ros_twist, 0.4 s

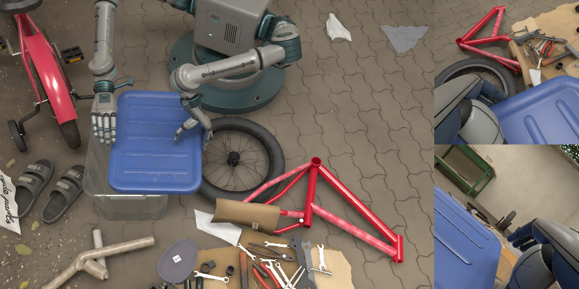R 728 -126 298, 49 29 -82, 68 46 57, 93, tips 14 -8 122, 21 102 120, 4 102 123, -12 103 120, -28 100 99. L 636 109 291, 54 -17 -82, 35 -84 41, 81, tips 15 0 122, 21 -95 122, 4 -96 123, -13 -97 119, -28 -95 102. Camera 1338 400 1408, -54 -16 -82, -40 91 9

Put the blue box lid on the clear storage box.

right_twist: {linear: {x: 0.001, y: 0.005, z: -0.023}, angular: {x: -0.05, y: -0.02, z: 0.01}}
right_gripper: {position: 0.080}
right_thumb: {thumb_x: 0.003, thumb_y: -0.001, thumb_z: 0.000}
right_index: {index_x: 0.000, index_y: 0.000, index_z: 0.000}
right_middle: {middle_x: 0.000, middle_y: 0.000, middle_z: 0.000}
right_ring: {ring_x: 0.000, ring_y: 0.000, ring_z: 0.000}
right_little: {little_x: 0.000, little_y: 0.000, little_z: 0.000}
left_twist: {linear: {x: 0.000, y: 0.003, z: -0.037}, angular: {x: -0.05, y: -0.03, z: -0.01}}
left_gripper: {position: 0.066}
left_thumb: {thumb_x: 0.000, thumb_y: 0.000, thumb_z: 0.000}
left_index: {index_x: 0.000, index_y: 0.000, index_z: 0.000}
left_middle: {middle_x: 0.000, middle_y: 0.003, middle_z: 0.000}
left_ring: {ring_x: 0.000, ring_y: 0.000, ring_z: 0.000}
left_little: {little_x: 0.000, little_y: 0.000, little_z: 0.000}
